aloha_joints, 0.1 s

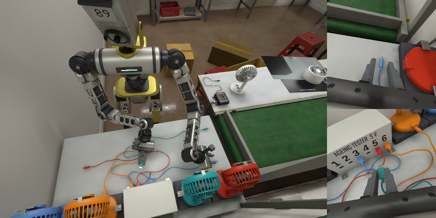R joints 19 -5 -57 96 -33 -92 -116, 451 22 83, 74 -18 -65, -24 -97 0, 16. L joints 27 25 -25 82 -16 -111 -82, 459 410 57, -2 75 -66, 100 3 -1, 27. Torso joints 417. Base. Camera 652 99 885, -55 7 -83, 9 100 2
[0.467, 0.432, -0.443, 1.432, -0.280, -1.933, -1.431, 0.25, 0.336, -0.089, -0.989, 1.677, -0.579, -1.608, -2.018, 0.14, 0.417, 0.000, 0.000, 0.000]

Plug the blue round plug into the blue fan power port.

[0.497, 0.410, -0.425, 1.351, -0.285, -1.930, -1.394, 0.25, 0.441, -0.132, -1.027, 1.507, -0.466, -1.458, -2.036, 0.00, 0.417, 0.000, 0.000, 0.000]
